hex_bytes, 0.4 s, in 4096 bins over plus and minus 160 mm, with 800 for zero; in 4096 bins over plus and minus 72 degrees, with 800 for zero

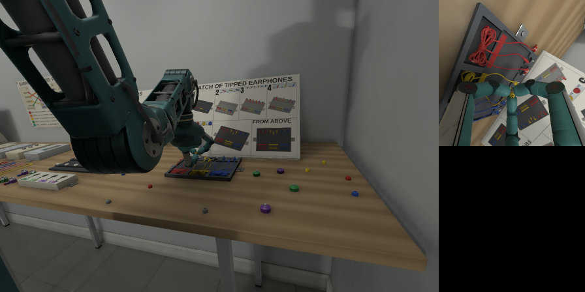R -92 209 600, 10 77 63, 23 -63 74, 8, tips 0 -12 135, 10 6 136, -11 6 136. Base. Camera 255, -3 30 95, 100 10 0

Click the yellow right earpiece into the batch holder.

7788938C48A6771AFDFFF800800800800800800800800800800800800
